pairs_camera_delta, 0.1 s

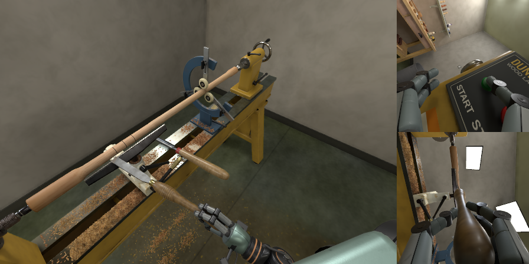R 5 235 531, -84 -48 27, 13 -66 -74, 13, tips 0 -16 144, 12 13 145, -12 15 146. L -665 597 266, -95 -8 -31, 19 -93 -32, 88, tips 0 53 145, 12 -53 147, -12 -53 147. Base. Head -17 46. Camera 1660, 0 -70 -72

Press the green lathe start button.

R: position x=-2 y=-1 z=+1 rotation rx=+0.1 ry=-0.2 rz=+0.2 grip=-12 thumb thumb_x=+0 thumb_y=+17 thumb_z=-6 index index_x=+0 index_y=-19 index_z=-10 middle middle_x=+0 middle_y=-21 middle_z=-11 | L: position x=-6 y=-3 z=+4 rotation rx=-1.0 ry=+0.9 rz=-1.2 grip=+4 thumb thumb_x=+0 thumb_y=+4 thumb_z=+1 index index_x=+0 index_y=+0 index_z=-1 middle middle_x=+0 middle_y=+0 middle_z=-1 | base forward=+0 left=+0 turn_left=+0.0
